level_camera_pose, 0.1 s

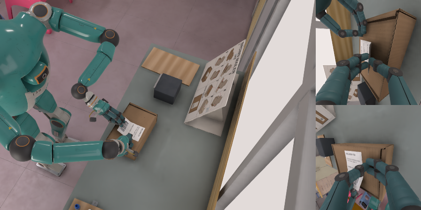R -54 1270 594, 27 82 50, -33 57 -75, 0, tips 0 -7 145, 12 2 146, -12 2 144. L -97 1255 688, 77 53 -36, -48 85 22, 0, tips 0 8 145, 12 -5 146, -12 -5 146. Base. Camera 1358, 5 84 53, 100 -6 0
R487818399527582550467557425000t500500500i500500500m500500500 L476814422577553464452585522000t500500500i500500500m500500500 B500500500

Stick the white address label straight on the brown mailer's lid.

R487818399527582551467557425000t500501499i500499500m500504501 L476814422576553463452585523000t500492496i500507497m500507497
